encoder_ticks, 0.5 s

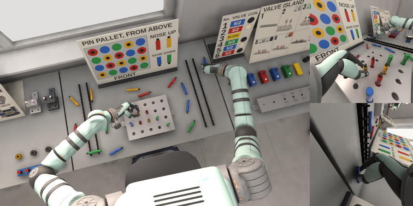R joints 21 27 9 71 90 -72 -99, 559 -355 11, 69 -9 -72, 13 99 0, 2, tips 13 28 104, 13 49 106, 6 37 59. L joints 33 49 -54 108 86 -38 38, 381 51 60, -34 -60 -72, -87 50 0, 4, tips 13 -29 105, 13 -54 106, 6 -37 56. Torso joints 327. Base. Camera 145 22 1088, 25 -6 -97, -24 -97 0
2288,2360,2152,2856,3068,1225,920,2,13,28,104,13,49,106,6,37,59,2418,2606,1435,3277,3023,1611,2485,4,13,-29,105,13,-54,106,6,-37,56,327,0,0,2048

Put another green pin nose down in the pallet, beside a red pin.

2240,2363,2098,3063,2995,1174,1164,0,14,33,104,14,44,105,5,37,56,2454,2650,1446,3300,3117,1574,2455,14,13,-21,104,13,-58,106,5,-37,62,326,0,0,2048
